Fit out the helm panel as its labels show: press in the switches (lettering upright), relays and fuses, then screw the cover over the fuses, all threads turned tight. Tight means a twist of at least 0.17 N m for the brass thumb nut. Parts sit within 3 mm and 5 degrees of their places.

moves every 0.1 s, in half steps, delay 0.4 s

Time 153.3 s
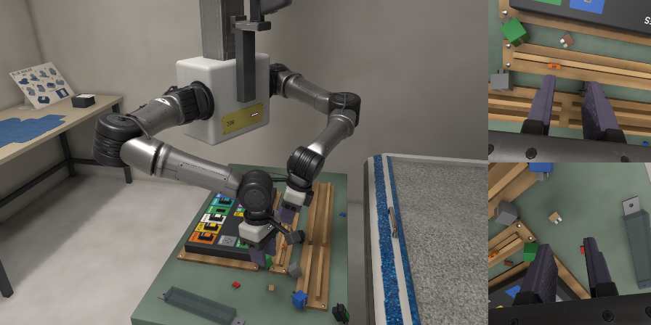C525 R512638419511599496440503420031e432567439 L528641465474596507527500596031e582585532

R590538460488480485500
R565544472491486489500
R537544484494490494500
R517532492
R508520496498500499500
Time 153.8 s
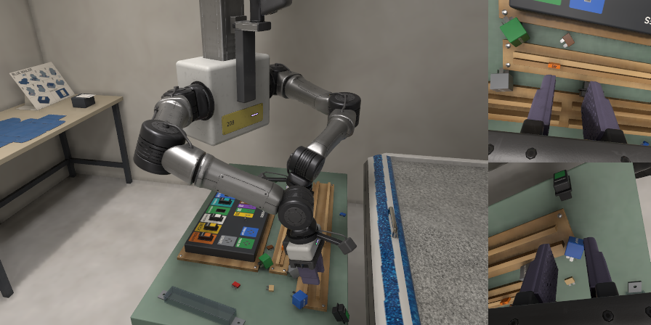C525 R540643406526596491459503409031e455572437 L528641465474596507527500596031e582585532

hold
R501504498
hold
hold
hold
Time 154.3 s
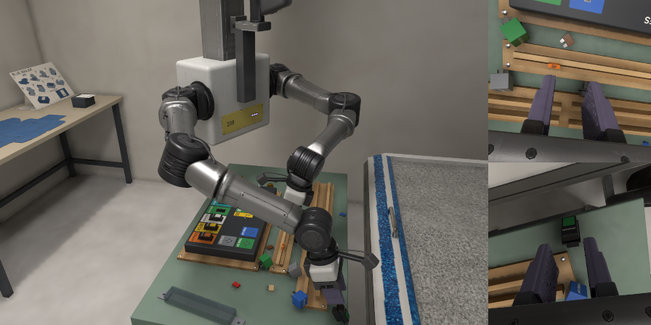C525 R550652402532594489466501406031e466580438 L528641465474596507527500596031e582585532

R492506504
R484514506
R477522509
R477526509
R484530506499500497500
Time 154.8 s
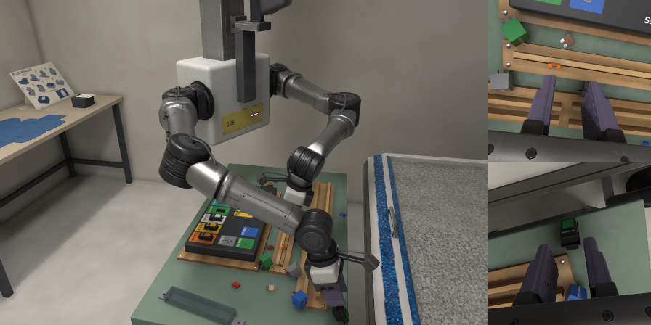C525 R551653402532594489466501406031e466580438 L528641465474596507527500596031e582585532

R495534504
R502532501
R507524497
R507516497
R504510498
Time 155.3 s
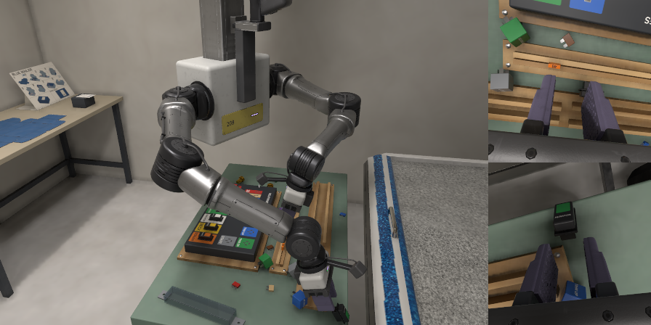C525 R546660404533594489466501406031e461582437 L528641465474596507527500596031e582585532

hold
hold
R500500500500500500469
hold
hold
